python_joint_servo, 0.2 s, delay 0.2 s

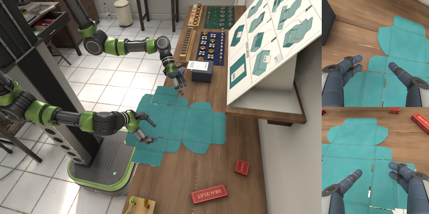R joints -2 -13 101 52 -64 52, 510 -115 868, 66 12 -74, 18 -98 0, 60, tips 0 -39 145, 12 38 147, -12 39 147. L joints 7 4 88 56 -73 71, 595 170 877, 47 -15 -87, 7 -98 21, 59, tips 0 39 145, 12 -38 147, -12 -37 146. Torso joints 715. Base. Camera 719 -549 1581, -22 62 -76, 97 23 -9
right.servo_j([-0.032, -0.225, 1.763, 0.909, -1.123, 0.905])
right.gripper.move(0.060)
right.move_thumb(0.000, -0.039, 0.145)
right.move_index(0.012, 0.038, 0.147)
right.move_middle(-0.012, 0.039, 0.147)
left.servo_j([0.128, 0.070, 1.528, 0.972, -1.274, 1.241])
left.gripper.move(0.059)
left.move_thumb(0.000, 0.039, 0.145)
left.move_index(0.012, -0.038, 0.147)
left.move_middle(-0.012, -0.037, 0.146)
torso.move(0.715)
base.move(0.000, 0.000, 0.000)

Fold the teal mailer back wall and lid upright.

right.servo_j([-0.280, -0.488, 1.823, 1.100, -0.839, 0.444])
right.move_middle(-0.012, 0.038, 0.146)
left.servo_j([0.210, 0.201, 1.328, 1.211, -1.271, 1.390])
left.gripper.move(0.060)
left.move_middle(-0.012, -0.037, 0.147)
